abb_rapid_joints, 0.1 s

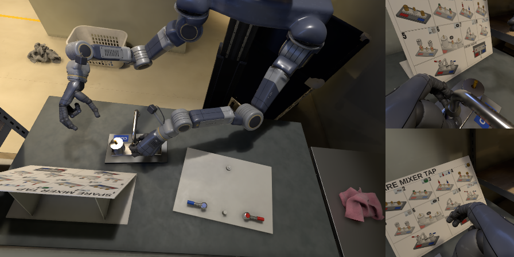R joints 80 48 -42 86 70 -74 25, 511 -463 210, 39 61 -69, 84 -54 -1, 67, tips 15 6 125, 23 88 126, 7 88 125, -10 40 66, -21 39 59. L joints -28 49 -37 56 24 -49 62, 490 -302 81, -20 -62 -76, -97 22 7, 21, tips 17 -28 124, 25 -63 125, 5 -65 124, -10 -43 56, -22 -42 51. Torso joints 629. Base. Camera 805 -75 828, -52 -2 -85, -24 96 12
T_ROB_R: MoveAbsJ [80.2,48.4,-42.5,86.0,69.6,-74.3,24.8], vmax, fine, tool0;
T_ROB_R: g_MoveTo 67.3;
T_ROB_R: Set_thumb [15.4,5.7,124.5];
T_ROB_R: Set_index [23.4,87.9,125.6];
T_ROB_R: Set_middle [6.7,88.1,125.2];
T_ROB_R: Set_ring [-10.0,40.0,66.2];
T_ROB_R: Set_little [-21.0,39.0,59.2];
T_ROB_L: MoveAbsJ [-28.1,48.9,-37.3,56.3,24.2,-48.5,62.4], vmax, fine, tool0;
T_ROB_L: g_MoveTo 21.3;
T_ROB_L: Set_thumb [17.3,-27.5,124.2];
T_ROB_L: Set_index [24.6,-62.9,124.8];
T_ROB_L: Set_middle [5.2,-64.8,124.3];
T_ROB_L: Set_ring [-9.9,-43.4,55.8];
T_ROB_L: Set_little [-21.7,-41.5,50.6];
Set_torso [628.9];
Set_base [0.0,0.0,0.0];

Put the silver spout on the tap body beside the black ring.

T_ROB_R: MoveAbsJ [80.1,48.6,-42.4,85.7,69.6,-74.3,24.9], vmax, fine, tool0;
T_ROB_R: g_MoveTo 67.6;
T_ROB_R: Set_thumb [15.5,6.0,124.5];
T_ROB_R: Set_index [23.2,88.2,125.5];
T_ROB_R: Set_ring [-10.0,40.2,65.6];
T_ROB_R: Set_little [-20.6,39.1,59.4];
T_ROB_L: MoveAbsJ [-28.7,48.5,-37.4,54.4,24.2,-48.2,62.5], vmax, fine, tool0;
T_ROB_L: g_MoveTo 5.5;
T_ROB_L: Set_thumb [22.4,-77.1,95.2];
T_ROB_L: Set_index [19.5,-38.4,113.3];
T_ROB_L: Set_middle [5.3,-40.3,111.8];
T_ROB_L: Set_ring [-10.2,-42.8,56.0];
T_ROB_L: Set_little [-21.2,-41.1,51.5];
Set_base [-0.1,-0.2,0.0];
